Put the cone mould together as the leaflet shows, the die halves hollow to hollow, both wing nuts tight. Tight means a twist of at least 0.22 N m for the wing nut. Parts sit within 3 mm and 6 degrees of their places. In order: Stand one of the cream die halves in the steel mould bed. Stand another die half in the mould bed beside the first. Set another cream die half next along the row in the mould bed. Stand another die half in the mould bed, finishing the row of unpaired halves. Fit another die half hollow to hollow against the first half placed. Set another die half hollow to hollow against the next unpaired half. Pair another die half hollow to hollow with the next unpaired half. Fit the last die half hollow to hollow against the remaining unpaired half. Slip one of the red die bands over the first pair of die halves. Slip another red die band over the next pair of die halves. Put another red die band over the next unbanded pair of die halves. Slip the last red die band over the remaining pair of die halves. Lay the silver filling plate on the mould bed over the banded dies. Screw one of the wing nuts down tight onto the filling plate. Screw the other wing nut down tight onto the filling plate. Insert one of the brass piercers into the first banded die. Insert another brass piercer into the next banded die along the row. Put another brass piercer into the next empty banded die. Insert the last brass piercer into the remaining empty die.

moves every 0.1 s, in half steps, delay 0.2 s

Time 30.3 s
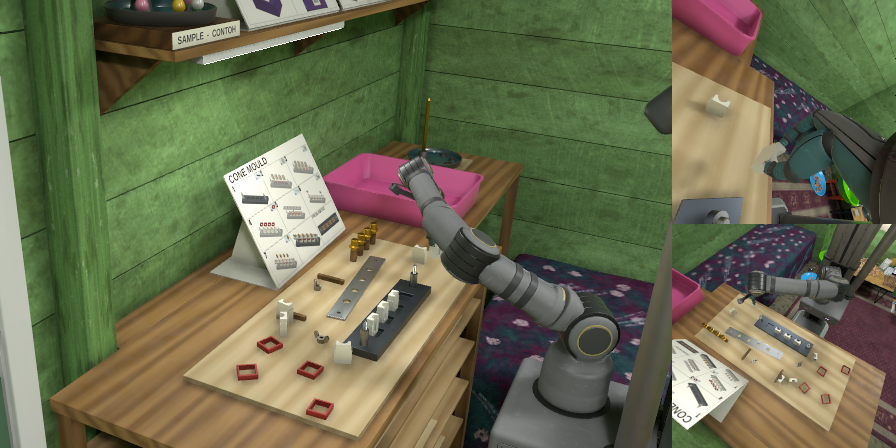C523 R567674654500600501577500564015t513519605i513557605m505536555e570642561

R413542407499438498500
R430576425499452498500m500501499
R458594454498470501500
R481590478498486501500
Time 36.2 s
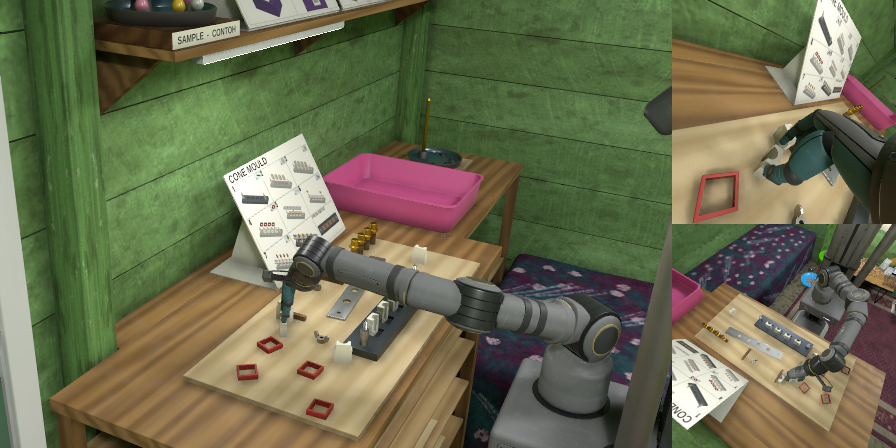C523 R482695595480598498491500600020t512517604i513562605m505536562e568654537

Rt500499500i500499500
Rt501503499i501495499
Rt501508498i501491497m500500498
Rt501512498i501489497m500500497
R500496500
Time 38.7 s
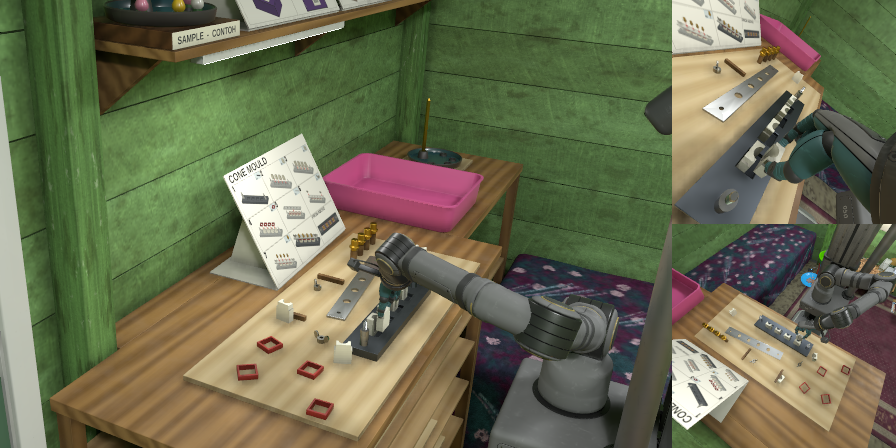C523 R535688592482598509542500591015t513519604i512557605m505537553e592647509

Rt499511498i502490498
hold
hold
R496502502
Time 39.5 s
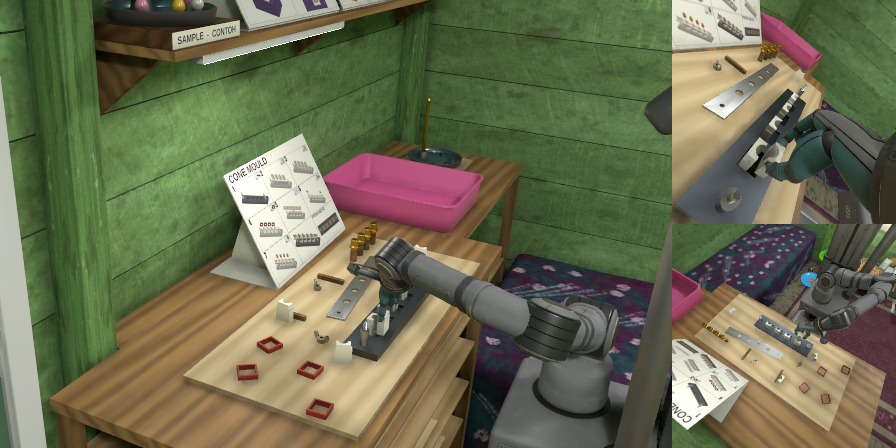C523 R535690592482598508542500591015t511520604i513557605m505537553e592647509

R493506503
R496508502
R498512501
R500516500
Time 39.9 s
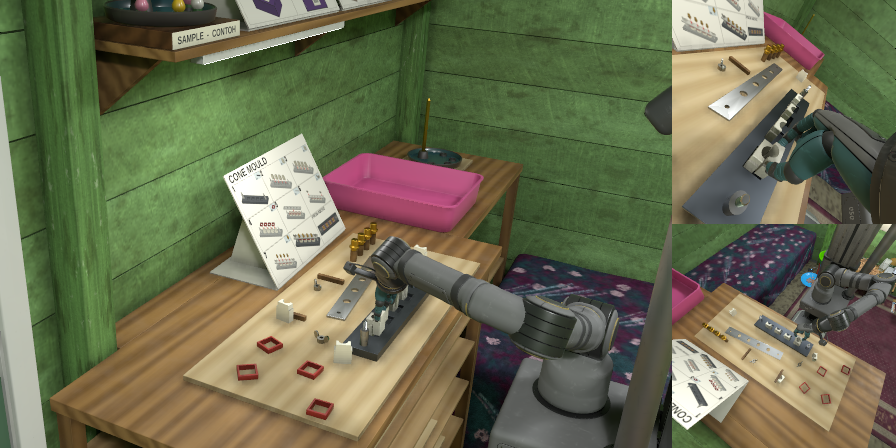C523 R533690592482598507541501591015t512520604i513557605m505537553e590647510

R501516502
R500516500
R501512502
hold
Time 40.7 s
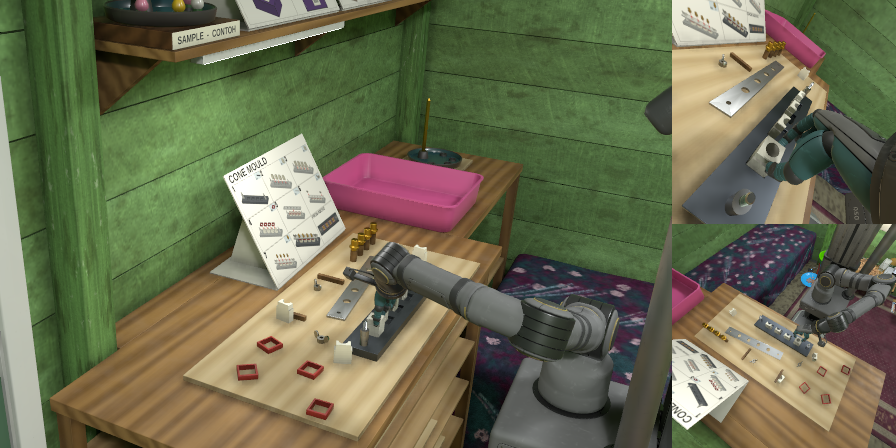C523 R533693592482598507541501591015t512520604i513557605m505537553e590648510

Rt500503499i500497499
Rt500499500i500501500
R500502500
Rt500499500i500502500
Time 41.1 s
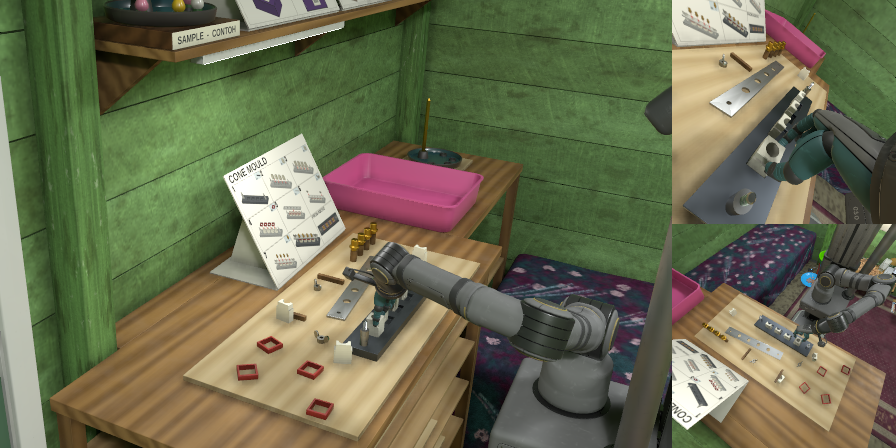C523 R533693592482598507541501591016t512519604i513558605m505537553e590648510

R501500502t500498500i500502500
R499496503t500495500i500506500m500500501
R499488503m500499504
R496480502500498500500t500498500i500503500m500499506
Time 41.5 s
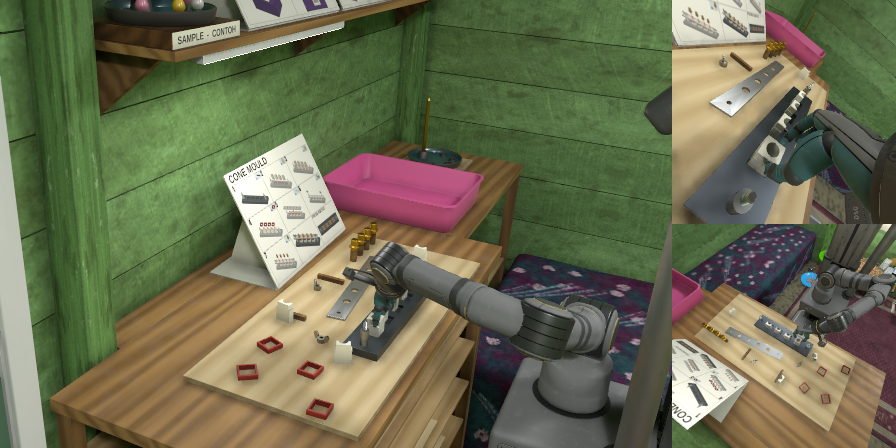C523 R533693592482598507541501591018t512517604i513560605m505537553e590648510

R478482509503482496500t501496501i500505500m500499506
R452490516505462491500m500500505
R421498525506440488500i500503500
R402502532506424486500t500499500
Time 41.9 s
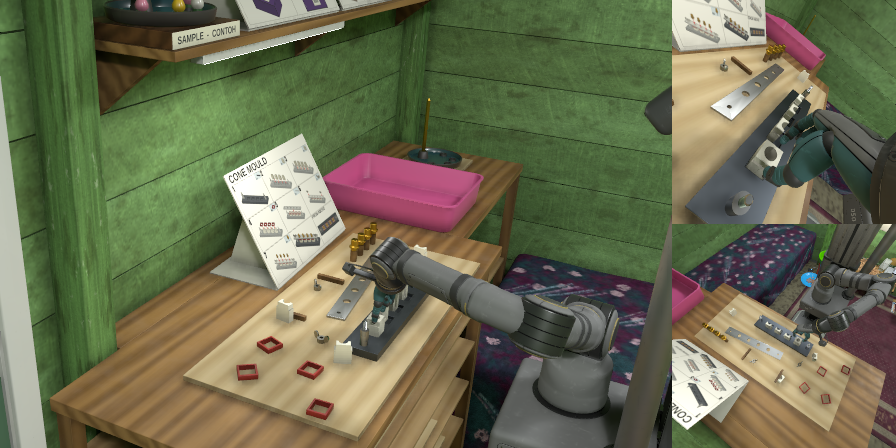C523 R531690593482598507536500593026t512512604i513566605m505536559e589646512

R390502535506414486500m500500501e465468561
R384502536506410486500
R382504537505410487500
R382502537503410488500
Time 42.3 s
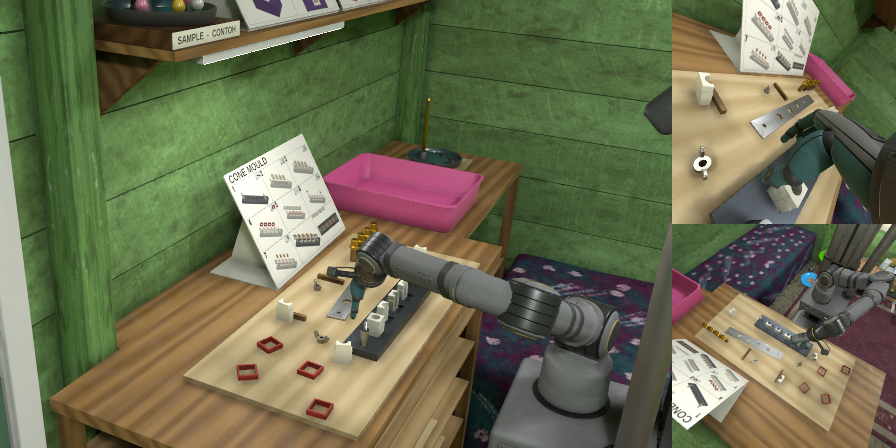C523 R514690598489599504493495600029t513510605i513568605m505536562e583641522

R384502536501408488500
R386500535499410489500
R402500532497422493500
R422500527496438495500
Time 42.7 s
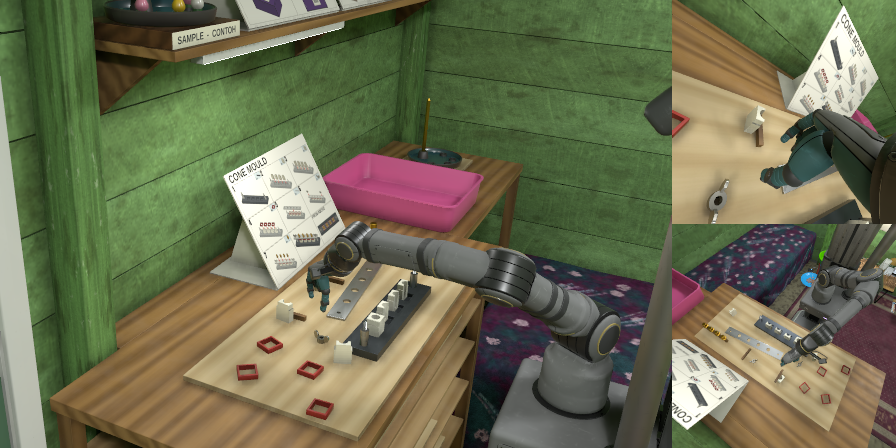C523 R497690603496600502448497585029t513510605i513568605m505536562e578637536

R453502518497460499500
R476502510
hold
hold
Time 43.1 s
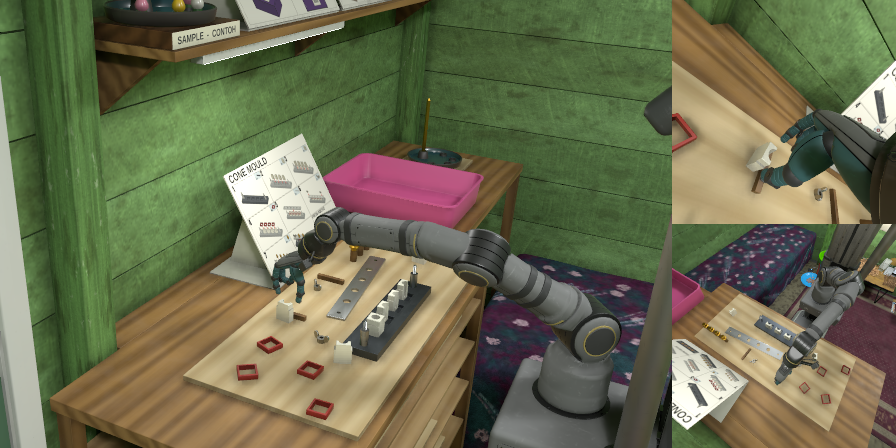C523 R483690608501600500419501559029t513510605i513568605m505536562e572638554

hold
hold
hold
R502518499t500505500i500495500
R502532499
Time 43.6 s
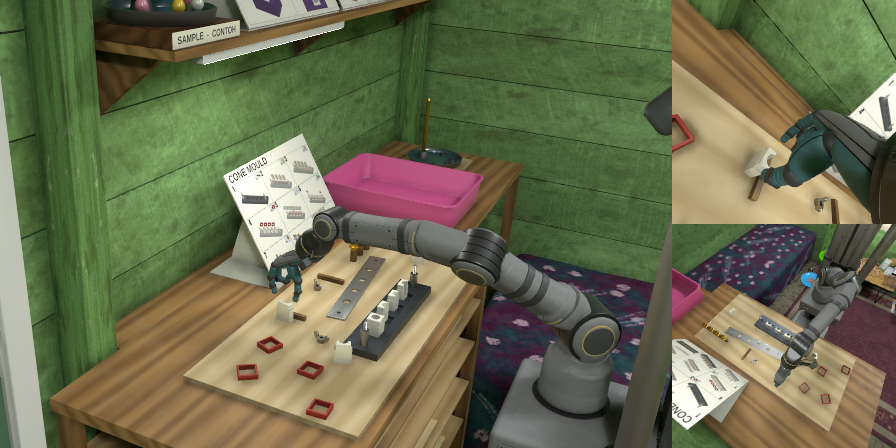C523 R482690608500600500417500556029t513510605i513568605m505536562e572639556

R502536499i500495500
R500528500t500504500i500495500
Rt500504500i500495500
Rt500504500i500495500
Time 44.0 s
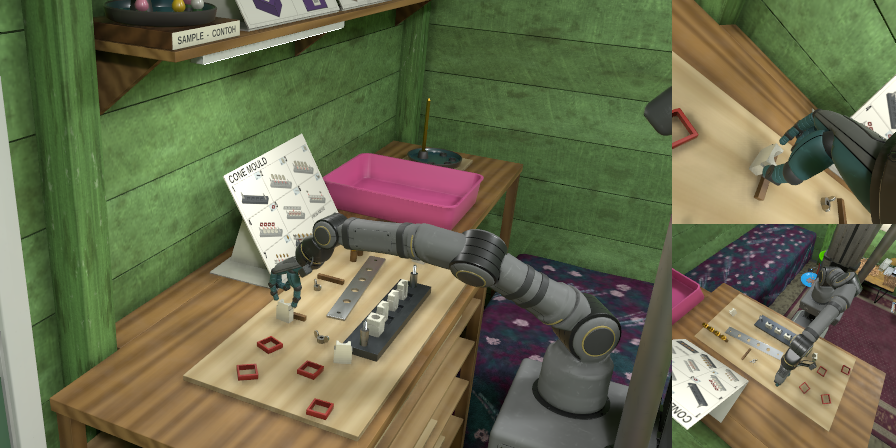C523 R482695608500600500417500556021t513515605i513562605m505536562e572639555

Rt500505500i500494500
Rt500505500i500494500
Rt500503499i500497499
Rt500507498i501493498m500500499
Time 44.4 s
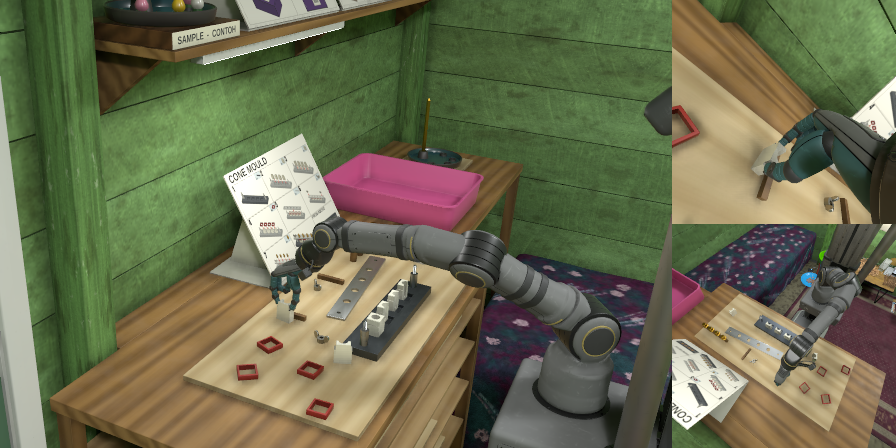C523 R482696608500600500417500556016t513519605i513558606m505536562e571640555

Rt501511497i502489497m500500497
R501498502
R501470502t500512498i501489497m500500497
R501436502m500500497
R504400500500498500500t501511498e510482506
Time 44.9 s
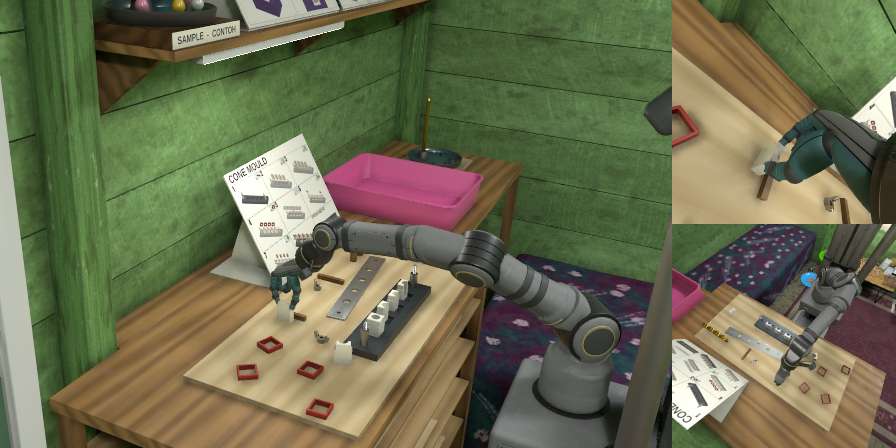C523 R482695608500600500417500556015t513520604i513557605m505536559e572639555

R513382498500490500500m500500497
R539392499500468500500
R570418497500442500500
R594456497499422498500m500500498
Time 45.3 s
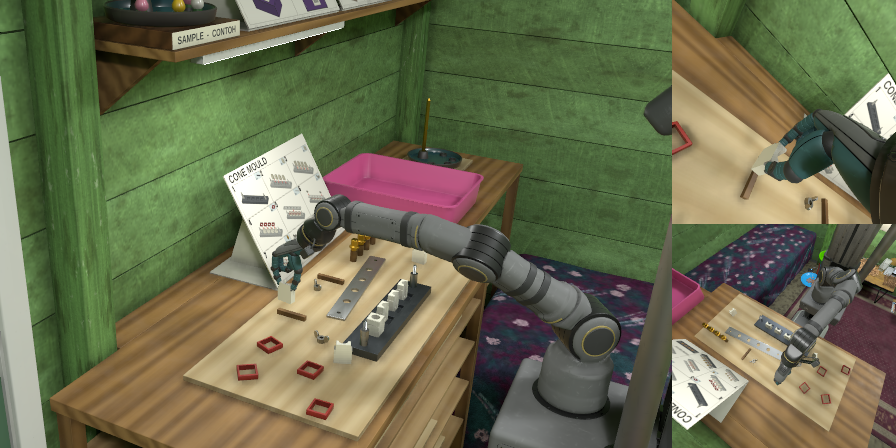C523 R483678608500600500415500553015t513519605i513557605m505536556e575634557

R603482492499414498500
R607496493500410500500
R609500492498408501500
R607502493498408501500i502489497m500501499
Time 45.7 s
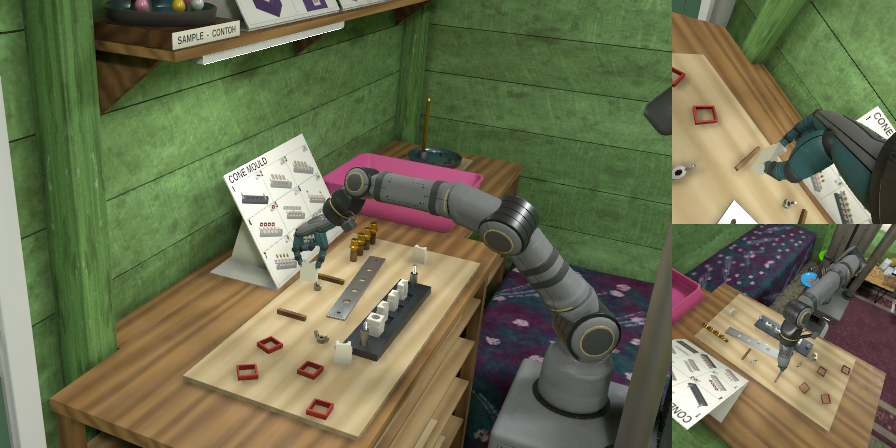C523 R499670607501600500401501512015t513519605i512557605m506536554e590620562

R607504493497408499500e534484528
R607504493499408498500e520492524
R608504494499408498500
R608510494497408499500
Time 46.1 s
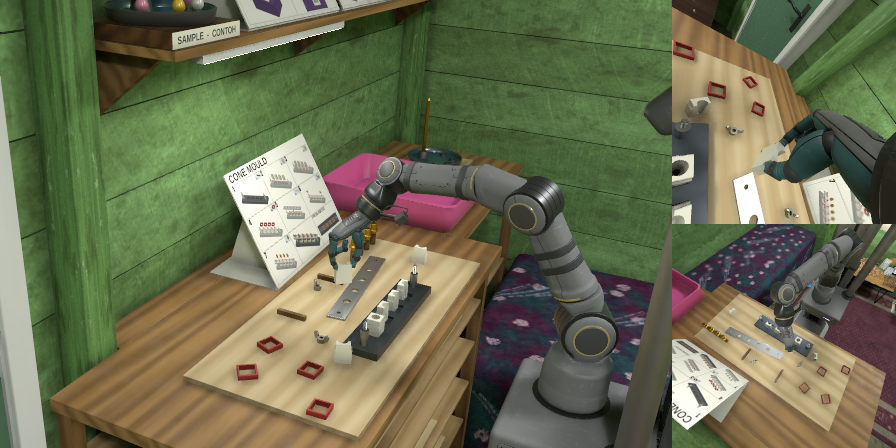C523 R515670606500600500406500465015t513519605i513557605m505537553e597616566

R605522496497412499500
R585558497497430499500
R561594497499450498500
R533608500499472498500
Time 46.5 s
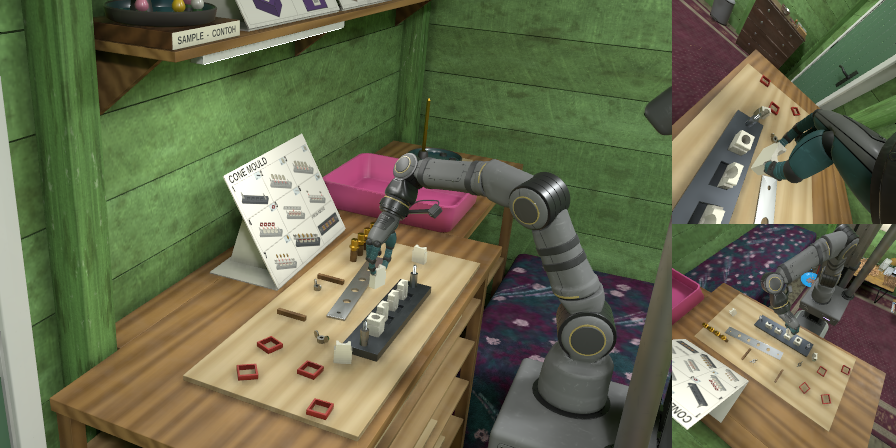C523 R535672605499600500443500418015t513519605i513557605m505537553e600615571

R515594499
R504560500
R500530500
hold
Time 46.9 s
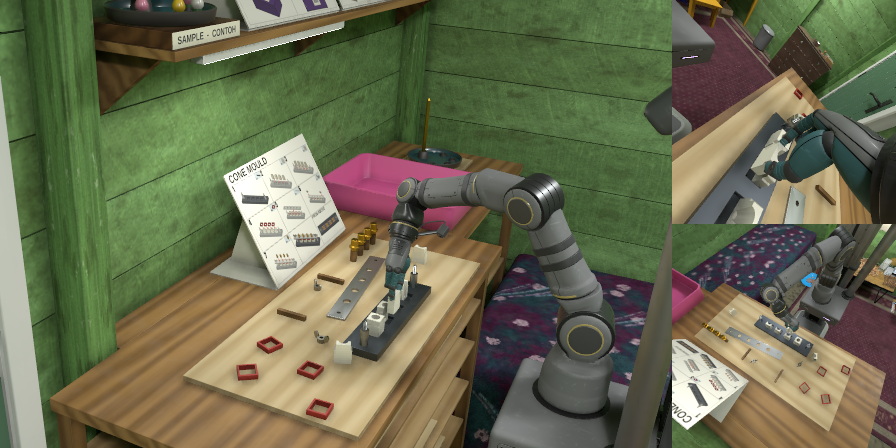C523 R541688605500600500458499409015t513519605i513557605m505537553e596618573

hold
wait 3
R498504501
R495504503502502499500
R491506504
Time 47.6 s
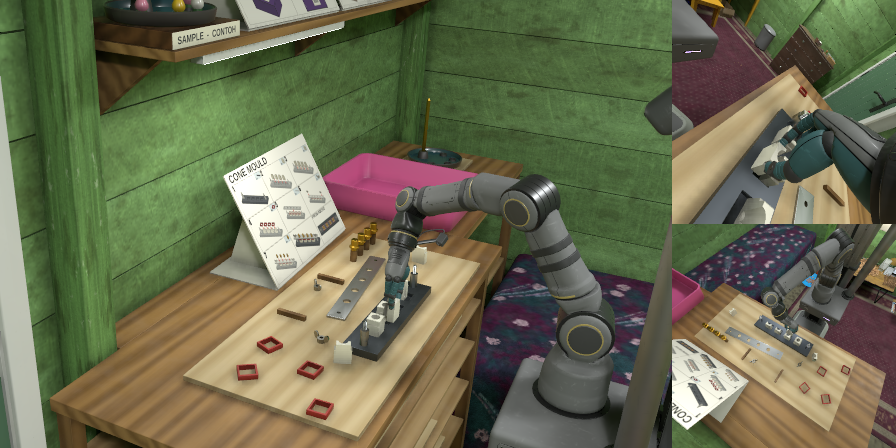C523 R541690605500600500458500409015t513519605i513557605m505537553e596618573

R487506506503502501500
R489506505501502502500
R493506503
R496508502
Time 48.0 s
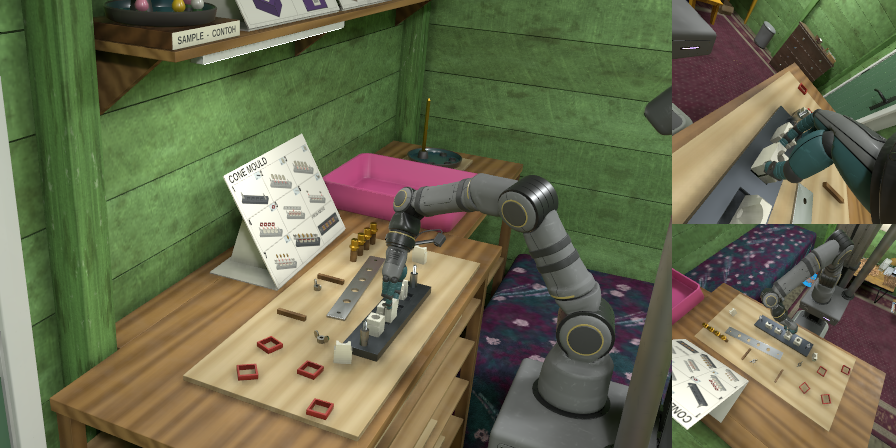C523 R540690605500600501457501410015t513519605i513557605m505537553e595618573

R498512501
R500514500
R502516499
R500516500
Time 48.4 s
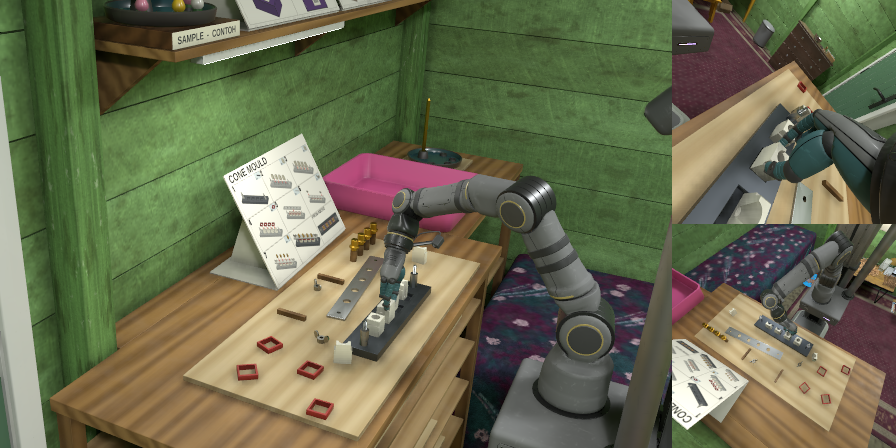C523 R539692606499600501456500410015t513519605i513557605m505537553e594619573

R500512500
hold
hold
Rt501509498i501492498
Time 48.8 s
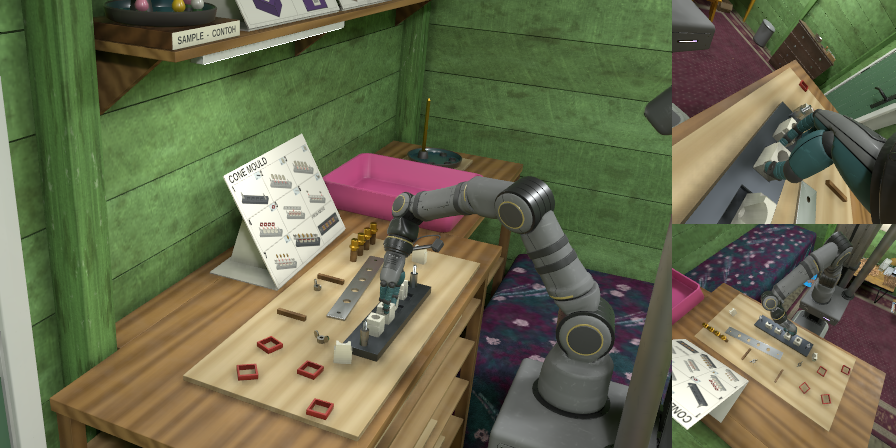C523 R539694606499600501456500410016t513519605i513558606m505537553e594619574

R501502502t500503500i500497500
Rt500499500i500501500
Rt500499500i500501500
R500500500t500498500i500502500
R500496500t500497500i500502500
R500486500t500495500i500506500m500500501
R499476498500502500500t500499500i500502500m500499505
R494458492500508500500t500495500i500506500m500500505e512488483
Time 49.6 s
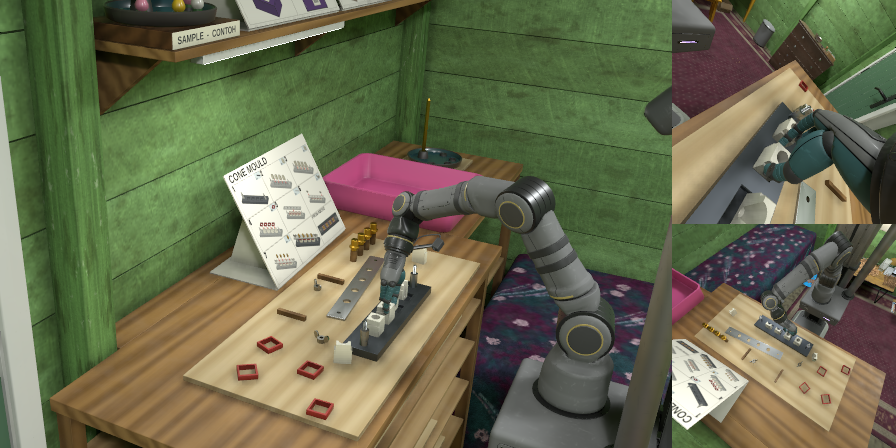C523 R539693606499600501456500410020t513516605i513560606m505537553e594619574

R486444480500518500500i500505500m500500505
R467452454500540500500m500500505
R451470430500562500500
R439488414498578501500m500500503
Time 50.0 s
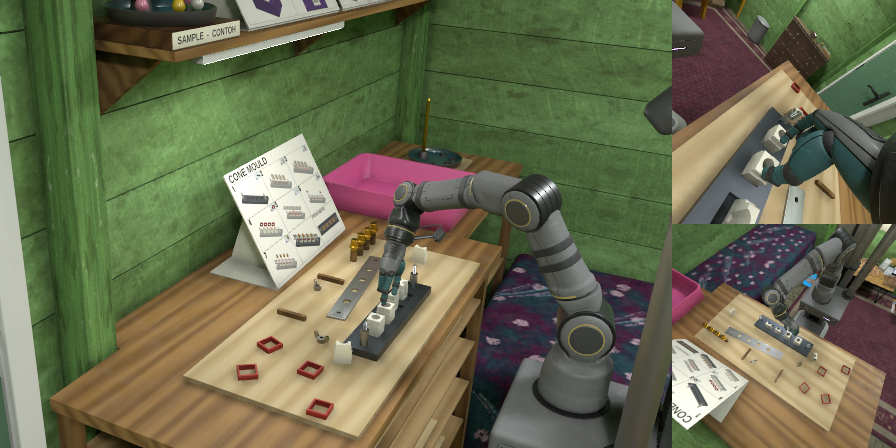C523 R538685603500600501450501413027t513512605i513567606m505537558e596617571

R435498407498584501500
R435502407498586501500
R435504407500586500500
R436508409500586500500
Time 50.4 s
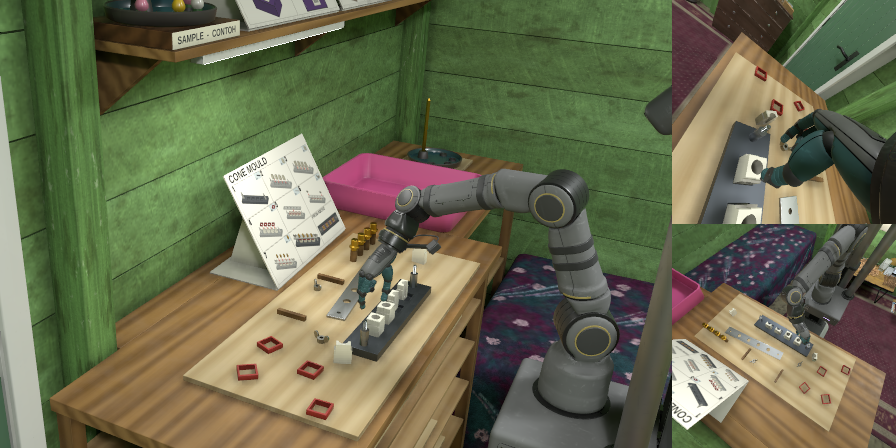C523 R526683587501600501414501449029t513511605i513568606m505537562e608611562

R438516412501580502500
R453532434500560504500
R469546459500538504500
R487540482
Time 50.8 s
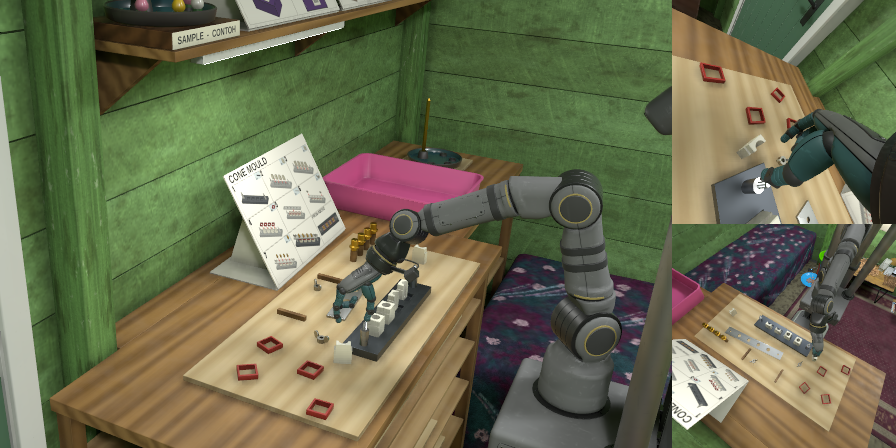C523 R516685572501600501400501494029t513511605i513568606m505537562e611610557

R497526493498508501500
hold
hold
hold
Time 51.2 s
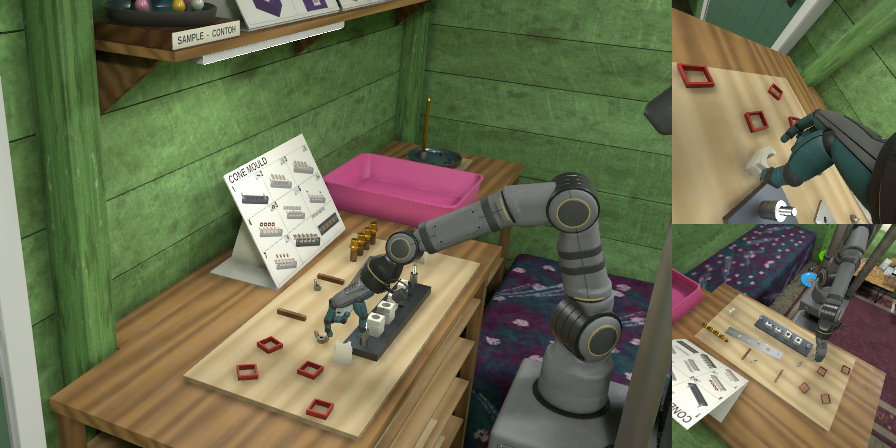C523 R514690570500600500400500502029t513511605i513568606m505537562e609610556

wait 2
R499516503500498500500t500505500i500495500
R499530503
R498536501t500505500i500495500
R500528500500498500500t500505500i500494500
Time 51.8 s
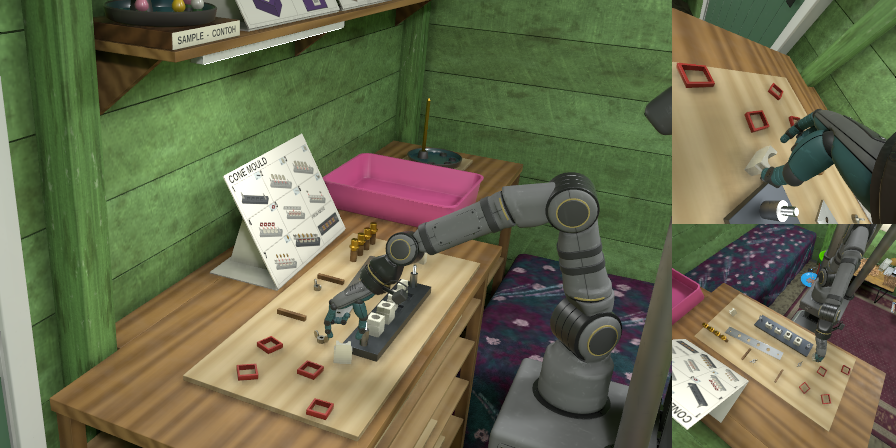C523 R514691570500600500400500501026t513513605i513566606m505537562e609610556

R500516500t500505500i500494500
Rt500505500i500494500
Rt500505500i500494500
Rt500502499i500497499
